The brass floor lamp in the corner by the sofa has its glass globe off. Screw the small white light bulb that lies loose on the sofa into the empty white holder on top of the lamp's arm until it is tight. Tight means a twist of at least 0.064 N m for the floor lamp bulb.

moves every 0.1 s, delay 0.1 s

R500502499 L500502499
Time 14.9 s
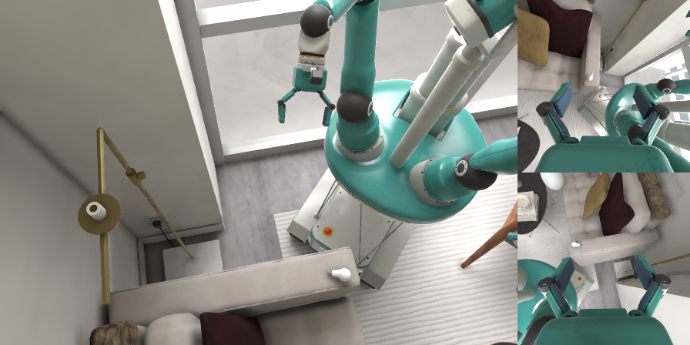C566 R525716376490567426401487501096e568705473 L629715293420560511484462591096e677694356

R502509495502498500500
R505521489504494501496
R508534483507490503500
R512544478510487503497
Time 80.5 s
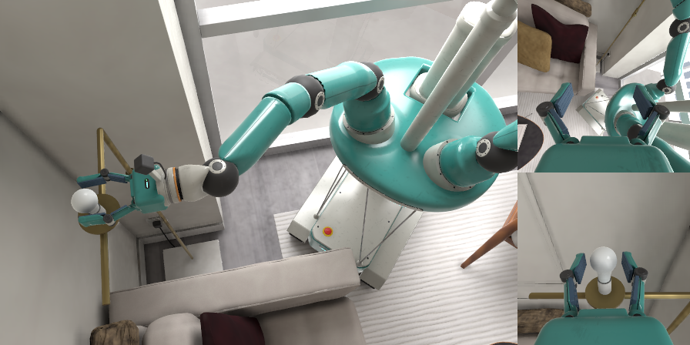C566 R425669310402496479479500598064e523689380 L628683292420560511484462591096e677662357

R532501507
R537500507500500500521
R538499507
R534499506
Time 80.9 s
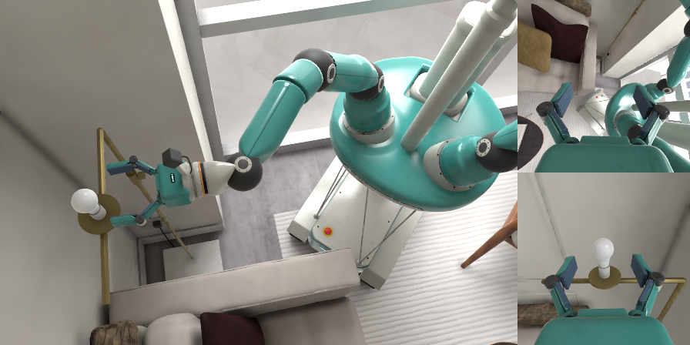C566 R438668314402495478478500598096e529677390 L629683293420560511484462591096e677662357

R526499504
R516500502
hold
hold
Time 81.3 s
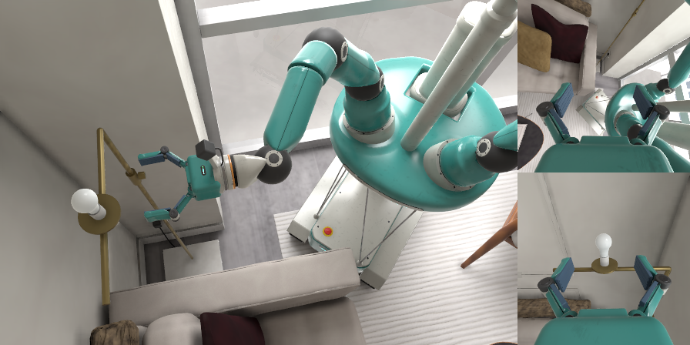C566 R448667316402495479479500598096e532673394 L629683293420560511484462591096e677662357

hold
hold
R500501499
R499500498
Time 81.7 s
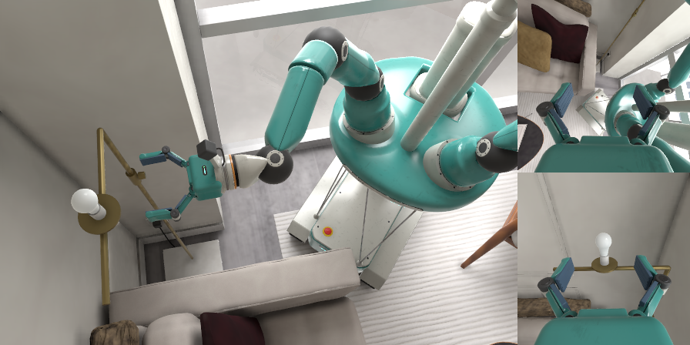C566 R448668316402496479479500598096e532674394 L629683292420560511484462591096e677662357

R499500498
hold
hold
hold
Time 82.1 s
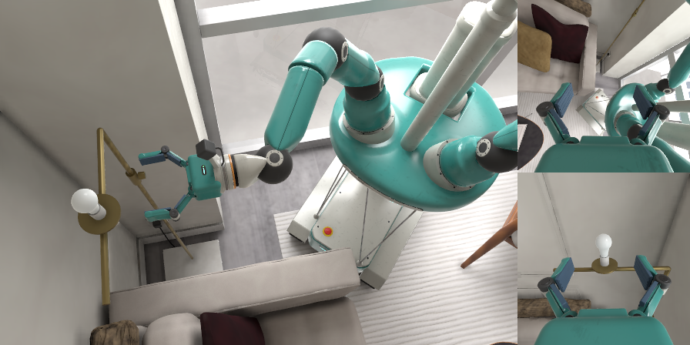C566 R448667315402496479479500598096e532674394 L629683292420560511484462591096e677662357

hold
hold
hold
hold
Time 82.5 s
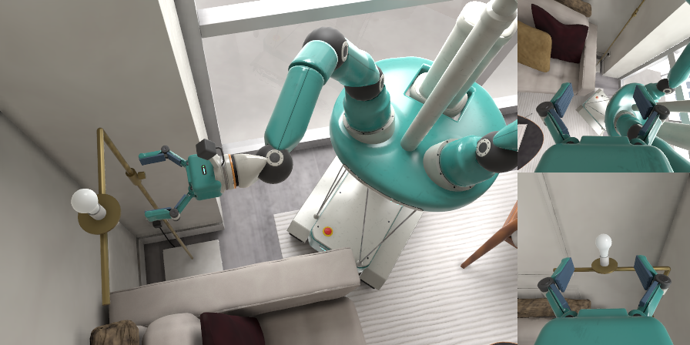C566 R448667316402496479479500598096e532674394 L629683293420560511484462591096e677662357

hold
hold
hold
hold
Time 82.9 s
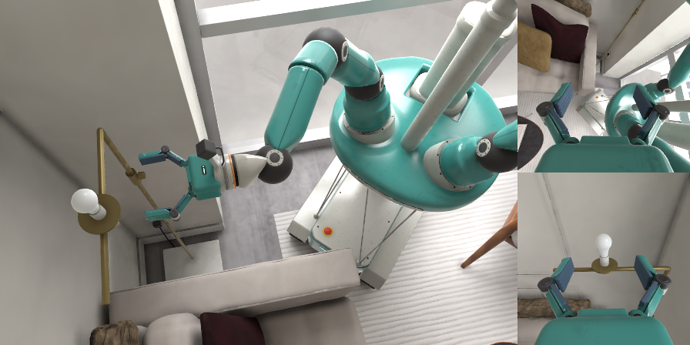C566 R448667316402496479479500598096e532674394 L629683293420560511484462591096e677662357

hold
hold
hold
hold
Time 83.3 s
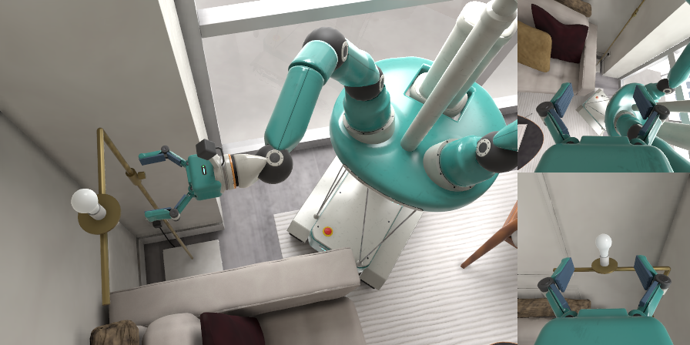C566 R448667316402496479479500598096e532674394 L629683293420560511484462591096e677662357

done
